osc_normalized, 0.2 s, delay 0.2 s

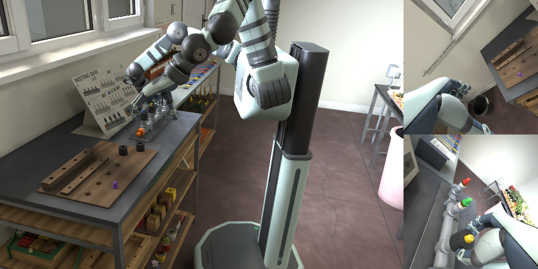R 475 -323 114, -1 0 -100, -79 -62 1, 31, tips 11 18 104, 20 62 105, 5 60 105, -9 37 46. L 407 353 344, 0 0 -100, -100 0 0, 81, tips 13 10 103, 18 -89 104, 3 -89 105, -11 -90 102. Base. Camera 349 1122 662, -7 -90 -43, -100 6 5

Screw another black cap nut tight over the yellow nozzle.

[-0.001, 0.000, 0.002, 0.000, 0.002, 0.109, -0.03, 0.006, -0.036, 0.000, 0.000, 0.036, 0.000, 0.000, 0.043, 0.001, 0.000, -0.007, 0.019, 0.000, 0.000, 0.000, 0.000, 0.000, 0.000, -1.00, 0.000, 0.000, 0.000, 0.000, 0.000, 0.000, 0.000, 0.000, 0.000, 0.000, 0.000, 0.000, 0.000, 0.000, 0.000]
